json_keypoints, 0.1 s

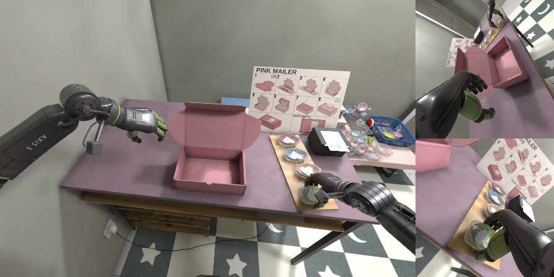R 427 -349 826, 3 0 -100, 100 6 3, 61, tips 15 7 125, 21 83 125, 4 82 125, -13 82 122, -27 81 109. L 492 216 1012, 33 9 -94, -27 96 0, 50, tips 15 -14 124, 21 -79 126, 4 -79 125, -13 -80 122, -28 -82 109. Base. Head 3 46. Camera 92 13 1430, 70 3 -71, 5 -100 1
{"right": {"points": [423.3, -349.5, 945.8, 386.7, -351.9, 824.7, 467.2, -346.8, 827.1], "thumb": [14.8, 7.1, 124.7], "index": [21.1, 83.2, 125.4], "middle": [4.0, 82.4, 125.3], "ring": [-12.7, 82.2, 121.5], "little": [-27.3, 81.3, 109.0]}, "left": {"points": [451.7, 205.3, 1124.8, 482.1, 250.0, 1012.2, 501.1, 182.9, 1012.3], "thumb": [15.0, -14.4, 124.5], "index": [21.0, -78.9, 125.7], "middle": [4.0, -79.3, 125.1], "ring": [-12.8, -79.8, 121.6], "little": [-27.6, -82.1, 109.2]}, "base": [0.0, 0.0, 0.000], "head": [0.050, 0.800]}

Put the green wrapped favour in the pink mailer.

{"right": {"points": [423.9, -348.4, 949.9, 394.5, -350.3, 828.9, 460.6, -346.0, 831.0], "thumb": [14.8, 10.1, 124.7], "index": [21.0, 81.8, 125.3], "middle": [4.0, 84.4, 125.3], "ring": [-12.7, 78.8, 121.4], "little": [-27.3, 81.3, 109.9]}, "left": {"points": [451.5, 205.2, 1124.9, 481.9, 250.0, 1012.2, 501.0, 182.8, 1012.3], "thumb": [15.0, -14.0, 124.8], "index": [21.1, -79.4, 125.5], "middle": [4.0, -80.1, 125.1], "ring": [-12.7, -79.1, 121.8], "little": [-27.5, -82.2, 109.0]}, "base": [0.2, 0.1, 0.000]}
